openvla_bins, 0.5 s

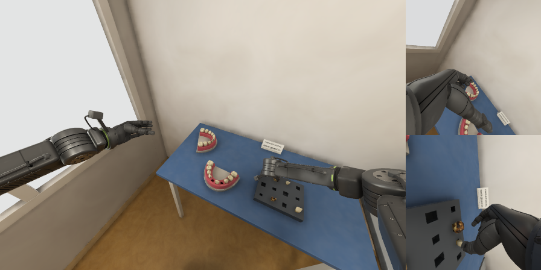R 373 202 720, 56 71 43, 13 -59 80, 24, tips 13 14 104, 12 65 105, 5 37 62, -9 33 56, -18 33 49. L -180 -25 489, 91 -2 41, 39 37 -84, 81, tips 13 10 103, 18 -89 104, 3 -89 105, -11 -90 102, -24 -88 86. Base. Camera 739, 0 -74 -67

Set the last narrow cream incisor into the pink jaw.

177 145 140 144 171 169 77 128 128 128 128 128 128 128 128 128 128 128 128 128 128 128 128 128 128 128 128 128 255 128 128 128 128 128 128 128 128 128 128 128 128 128 128 128 128 128 128
